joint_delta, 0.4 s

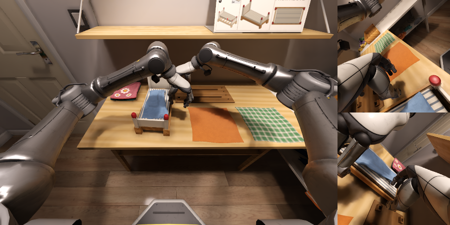R joints 77 49 -60 96 98 -56 -30, 706 -58 920, 21 8 -98, 8 99 9, 49, tips 13 18 134, 25 83 135, 6 84 135, -12 84 131. L joints 72 33 -47 111 87 -82 -7, 553 -48 920, 5 9 -99, 7 99 10, 49, tips 13 -18 134, 25 -83 135, 7 -84 136, -12 -84 131. Torso joints 576. Base. Head 0 45. Camera 138 -1 1276, 70 0 -71, 0 -100 0

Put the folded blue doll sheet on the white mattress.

R500500500500500500500501t499500500i500500500m500500500r500500500 L495513505502512493492501t499500500i500500500m500500500r500500500 B500500500
